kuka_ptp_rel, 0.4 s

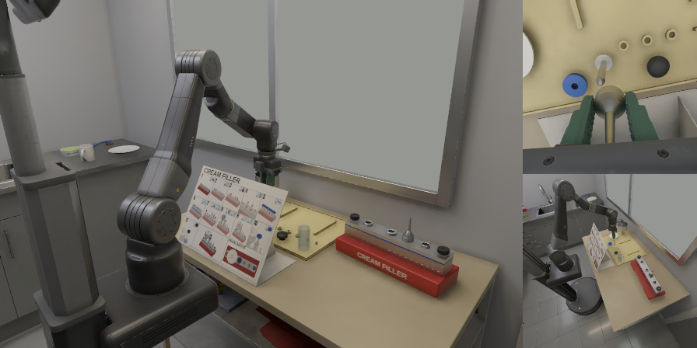R joints -19 41 79 0 60 24, 585 112 180, 0 0 -100, -9 -100 0, 32. Torso joints 545. Base. Camera -298 -807 665, 65 70 -32, 73 -69 -2

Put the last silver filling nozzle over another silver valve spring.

PTP_REL {A1 10.33, A2 -0.03, A3 -1.87, A4 0.01, A5 1.60, A6 -29.37}
GRIP(22.0)
